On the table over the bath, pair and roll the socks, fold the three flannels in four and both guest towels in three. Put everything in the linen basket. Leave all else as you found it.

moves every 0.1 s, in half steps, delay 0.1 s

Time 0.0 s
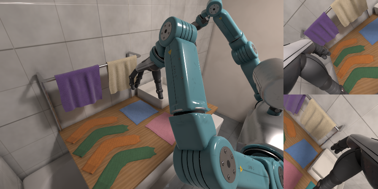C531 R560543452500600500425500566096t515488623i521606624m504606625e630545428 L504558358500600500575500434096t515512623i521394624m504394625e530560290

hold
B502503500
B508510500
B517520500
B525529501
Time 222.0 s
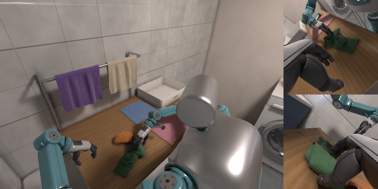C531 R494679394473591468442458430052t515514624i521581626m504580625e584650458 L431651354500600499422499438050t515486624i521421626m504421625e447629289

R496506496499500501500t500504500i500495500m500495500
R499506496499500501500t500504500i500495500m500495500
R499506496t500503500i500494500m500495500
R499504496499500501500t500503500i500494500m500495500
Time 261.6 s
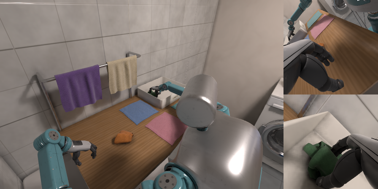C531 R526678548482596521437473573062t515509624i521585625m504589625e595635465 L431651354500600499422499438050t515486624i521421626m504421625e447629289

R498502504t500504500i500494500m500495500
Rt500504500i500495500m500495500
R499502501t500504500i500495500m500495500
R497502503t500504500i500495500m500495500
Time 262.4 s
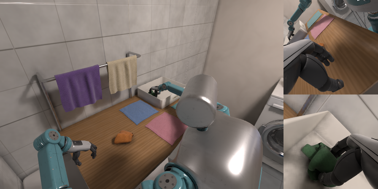C531 R525679549482596521437473573042t515518624i521574625m504576625e592635465 L431651354500600499422499438050t515486624i521421626m504421625e447629289

R498502504t500504500i500496500m500495500
R498502504i500496500m500495500
R497502503t500504500i500496500m500495500
Rt500504500i500495500m500495500
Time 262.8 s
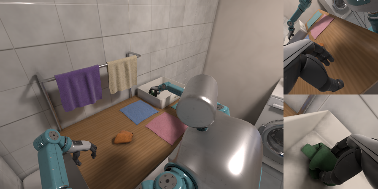C531 R524679550482596521437473573034t515521624i521570625m504571625e590634465 L431651354500600499422499438050t515486624i521421626m504421625e447629289

R499504501i500495500m500495500
R499504501t500504500i500495500m500495500
Rt500504500i500494500m500494500
R499504501500500500500t500505500i500494499m500494499
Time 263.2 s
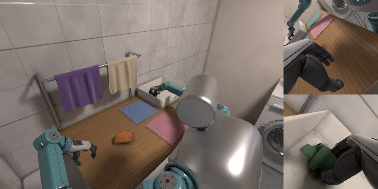C531 R524680550482596521437472573027t515524624i521566626m504566626e589634465 L431651354500600499422499438050t515486624i521421626m504421625e447629289

Rt500505500i500493499m500493499
Rt500505500i500493499m500493499
Rt500506500i500498500
R503504500t500502499m500493499
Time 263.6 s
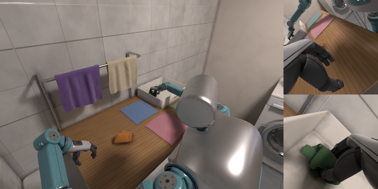C531 R524679550482596521438472573020t515527625i521562626m504561626e589634465 L431651354500600499422499438050t515486624i521421626m504421625e447629289

Rt501504499i500496499m500497499
Rt501509498i499493498m500496498
Rt501510498i499492498
hold
R500498500
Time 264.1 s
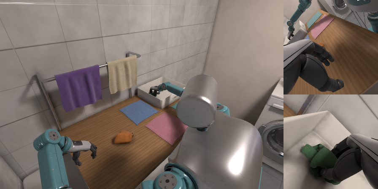C531 R524679550482596521437472573017t515529624i521561626m504560626e589634465 L431651354500600499422499438050t515486624i521421626m504421625e447629289

R501480501
R504458502
R505436503
R504420499
